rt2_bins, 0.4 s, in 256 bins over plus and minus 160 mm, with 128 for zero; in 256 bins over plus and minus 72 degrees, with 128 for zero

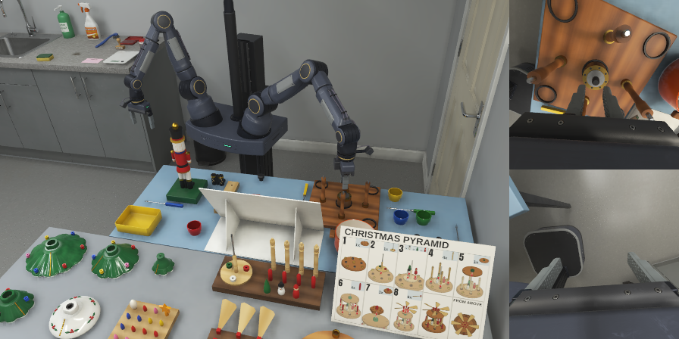R 271 -378 892, 0 0 -100, 0 -100 0, 110. L 286 686 873, 0 0 -100, 87 50 0, 29. Base. Camera 1588 1106 1902, -69 -44 -58, -50 86 -6

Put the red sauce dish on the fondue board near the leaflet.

0 128 128 128 128 128 128 0 120 74 193 128 128 128 189 128 128 128
